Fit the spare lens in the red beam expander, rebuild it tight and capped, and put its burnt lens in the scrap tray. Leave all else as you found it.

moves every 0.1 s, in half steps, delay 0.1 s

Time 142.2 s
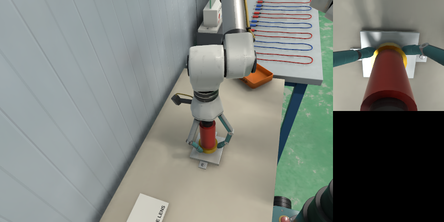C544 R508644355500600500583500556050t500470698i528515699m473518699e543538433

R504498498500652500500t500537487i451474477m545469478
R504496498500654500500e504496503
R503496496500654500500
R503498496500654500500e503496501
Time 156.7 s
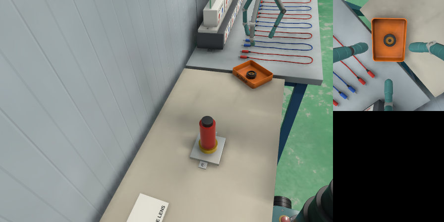C544 R563608438502600497400502504076t500456700i538522699m462522699e644571454

done
